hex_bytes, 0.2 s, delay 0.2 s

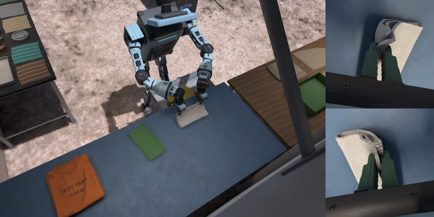R 217 1447 932, 10 98 -17, -52 19 83, 7. L 396 1444 1044, 11 98 -17, 51 -21 -83, 8. Base. Camera 2323, 5 83 56, 100 -6 0

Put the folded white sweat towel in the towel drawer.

7A78A96CE85B803817F218507666D17A77F481AF56800800800
